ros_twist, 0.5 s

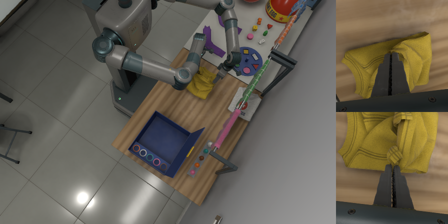R 471 141 91, 21 -26 -94, -1 -97 26, 3. L 618 139 91, -14 -26 -96, 0 -97 26, 2. Base. Camera 707 -628 1586, -15 26 -95, 84 54 1

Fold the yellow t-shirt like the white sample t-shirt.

right_twist: {linear: {x: 0.000, y: 0.058, z: -0.061}, angular: {x: -0.07, y: 0.00, z: -0.01}}
right_gripper: {position: 0.001}
left_twist: {linear: {x: -0.001, y: 0.059, z: -0.060}, angular: {x: -0.06, y: 0.00, z: 0.00}}
left_gripper: {position: 0.000}
cmd_vel: {linear: {x: 0.000, y: 0.000}, angular: {z: 0.000}}
